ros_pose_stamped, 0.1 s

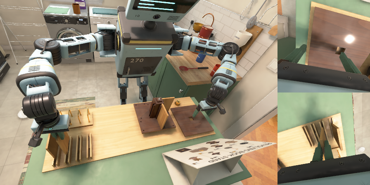R 557 -494 188, 0 0 -100, -6 -100 0, 7. L 497 328 72, 0 0 -100, -1 -100 0, 104. Base. Camera 880 -309 749, -66 27 -70, 25 96 13
right_pose: {position: {x: 0.5575, y: -0.4936, z: 0.1875}, orientation: {x: 1.000, y: -0.028, z: -0.001, w: 0.001}}
right_gripper: {position: 0.0073}
left_pose: {position: {x: 0.4965, y: 0.3285, z: 0.0717}, orientation: {x: 1.000, y: -0.003, z: 0.000, w: 0.001}}
left_gripper: {position: 0.1039}
base: {forward: 0.0000, left: 0.0000, turn_left: 0.000}

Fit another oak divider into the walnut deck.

right_pose: {position: {x: 0.5535, y: -0.4772, z: 0.2246}, orientation: {x: 0.995, y: -0.099, z: 0.000, w: 0.001}}
right_gripper: {position: 0.0000}
left_pose: {position: {x: 0.4966, y: 0.3286, z: 0.0717}, orientation: {x: 1.000, y: -0.003, z: 0.000, w: 0.001}}
